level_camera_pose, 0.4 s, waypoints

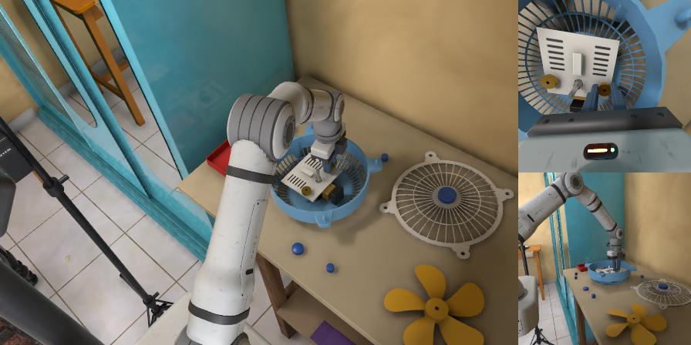R 28 1035 817, 0 100 1, 50 0 87, 22. Camera 1095, -12 78 61, 99 16 0
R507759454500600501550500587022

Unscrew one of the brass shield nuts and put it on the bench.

R507759454500600501496499600000
